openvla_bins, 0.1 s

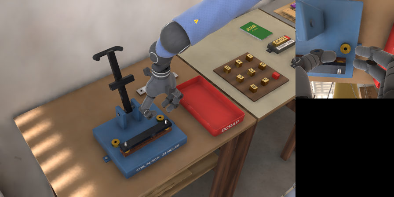R 44 48 1216, 1 71 70, 81 -41 41, 36, tips 0 -29 159, 15 30 160, -15 29 160. Camera 1779, -1 -71 -71

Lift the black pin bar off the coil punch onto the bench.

126 127 120 128 140 140 58 128 127 128 128 128 128 128 128 128
